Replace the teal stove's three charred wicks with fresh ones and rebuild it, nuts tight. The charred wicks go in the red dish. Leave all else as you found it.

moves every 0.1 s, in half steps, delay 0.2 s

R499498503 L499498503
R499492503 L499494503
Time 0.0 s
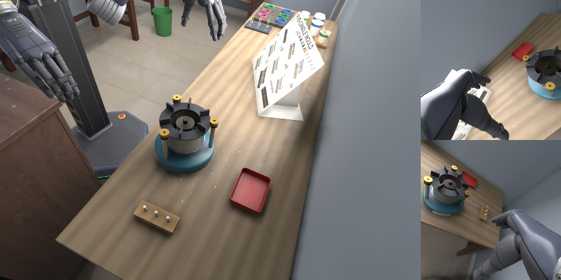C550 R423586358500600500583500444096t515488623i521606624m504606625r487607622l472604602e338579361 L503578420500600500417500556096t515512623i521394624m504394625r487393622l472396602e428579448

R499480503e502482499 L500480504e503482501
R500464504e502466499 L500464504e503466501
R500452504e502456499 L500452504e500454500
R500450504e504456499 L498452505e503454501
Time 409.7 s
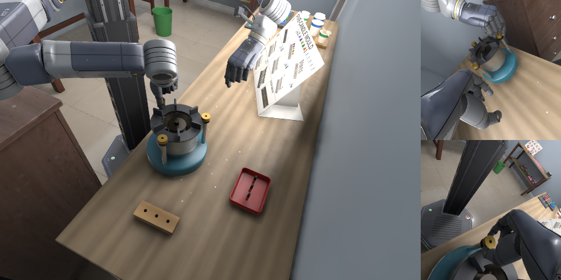C550 R476619385500600500495500600010t515529624i516565625m507544567r490540559l479540554e410565338 L534614410500600500566500575021t515478625i515428625m507457574r490460566l479461560e554559504

R497498499499598498500m500500497r500501498l500501498e415466503
R497498499499594498500
R497498499502586499500
R499498498500578500500m500501499r499501499l500501499e475426508
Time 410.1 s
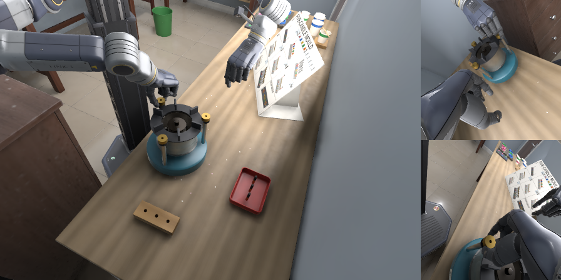C550 R476619385500600499562501578010t515530624i516565625m507544564r491541557l478541552e391561337 L533614410500600500566500575021t515478625i515428625m507457574r490460566l479461560e554559504

R497498499500568500500
R498500501500560500500e503468503
R498500501498560501500r500502500e507506495
R497498499498562501500
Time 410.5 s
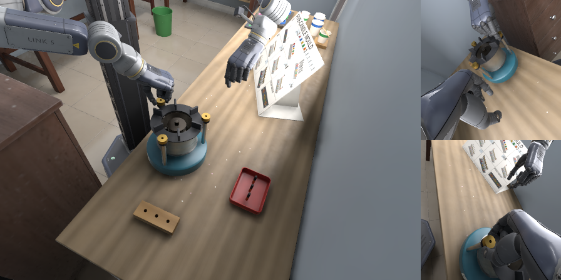C550 R476619385500600500594500533010t516530624i515565625m507545563r490542556l478542551e385547339 L534614410500600500566500575021t515478625i515428625m507457574r490460566l479461560e554559504

R497498499500564500500
R497498499500566500500
R497498499497574499500
R497498499498582501500e602530497
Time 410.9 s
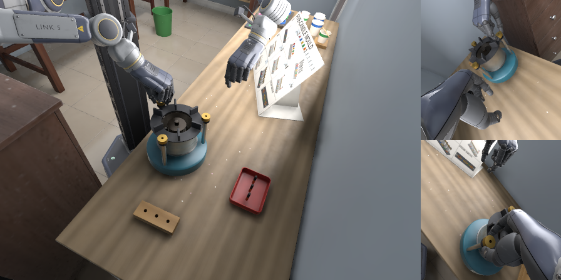C550 R476619385499600501599501487010t516530624i515565625m507545563r490543556l478542551e389551338 L534614409500600500566500575021t515478625i515428625m507457574r490460566l479461560e554559504

R498498501500582500500
R497498499500576500500e607502514
R497498499498560501500
R496498500498544501500
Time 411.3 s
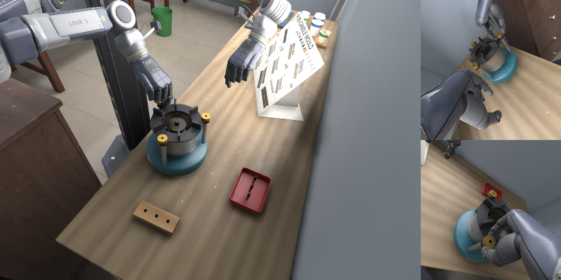C550 R476619385500600501575500434010t515530624i515565625m507545563r490543556l478542551e408558338 L534614409500600500566500575021t515478625i515428625m507457574r490460566l479461560e554559504

R496498500500524500500
R496498500500508500500
hold
hold
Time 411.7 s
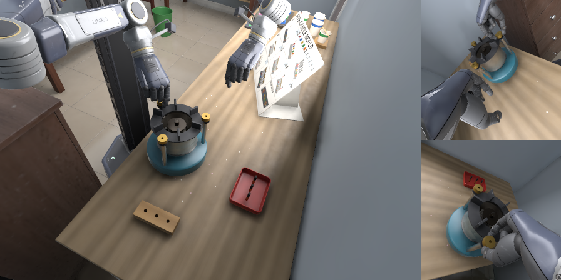C550 R476619385500600500555500416010t516529624i515565625m507545563r490543556l478542551e421559340 L534614410500600500566500575021t515478625i515428625m507457574r490460566l479461560e554559504

Rt500515495i502485495
R497500499500496500500t500505499i501495499e496490501
R497500499500484500500t500499500i500501500
R496498500500468500500t500498500i500502500
R496500500500448500500t500497500i500503500
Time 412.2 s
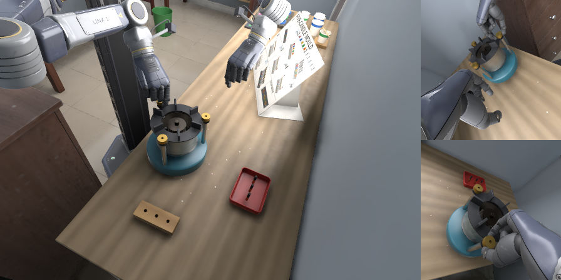C550 R476619385500600500556500417011t515529624i515565625m507545563r490543556l478542551e421558340 L534614410500600500566500575021t515478625i515428625m507457574r490460566l479461560e554559504

R496500501500430500500t500497500i500503500e404478486
R496500501500416500500e385468491
R496498501500408500500t500498500m500499504r500499502l500499501
R496498501502410499500t499498500i500501500m500499506r500498506l501498505e408456512
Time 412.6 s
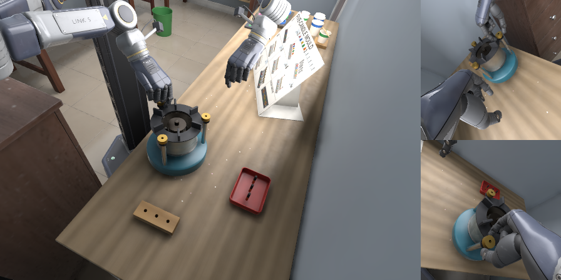C550 R476619384499600500582501443016t516525624i515568625m507545563r490543556l478542551e407555338 L534614409500600500566500575021t515478625i515428625m507457574r490460566l479461560e554559504

R499498503502418499500m500500507r500499503l500499504e446432517
R501498502501432497500m500500506r500497504l500499502
R502498499501442497500r500498503l500500502
R501498497502446499500r500499504e483524496
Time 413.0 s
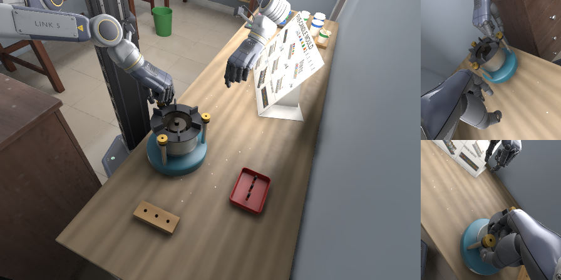C550 R475619385498600499600502505019t515523624i515570625m507544568r490542560l478540554e389544339 L533614409500600500566500575021t515478625i515428625m507457574r490460566l479461560e554559504

R500498500501442497500m499500502r500501503e480590486
R497498503501434497500r500500502l500500502e493624488
R496500501500426500500
R498500501500412500500m500500501r500500501l500500502
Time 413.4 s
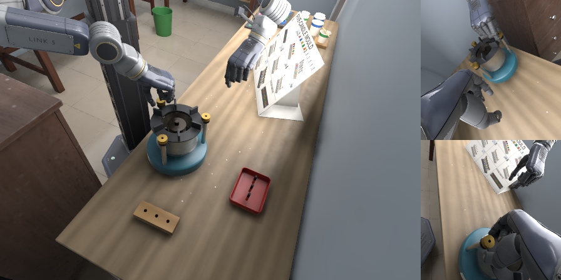C550 R476619384500600500589500546019t515523624i515570625m507543572r490540565l478540556e385549339 L534614410500600500566500575021t515478625i515428625m507457574r490460566l479461560e554559504

R499500503500400500500
R499500503500396500500e591520497
R499500503498400501500l501499501
R498498501497412499500
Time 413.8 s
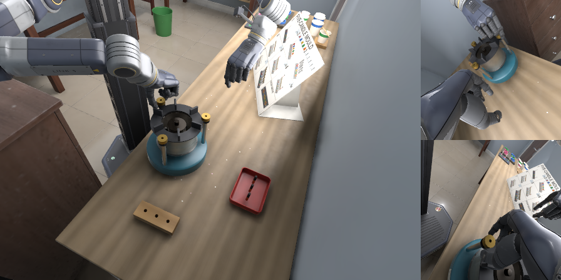C550 R476619384500600500543500590019t515523624i515570625m506543574r490540566l478540559e394566338 L533614409500600500566500575021t515478625i515428625m507457574r490460566l479461560e554559504

R496498501500426500500e575492509
R496500500500444500500e559476509
R497500499498462501500
R498500501500482500500
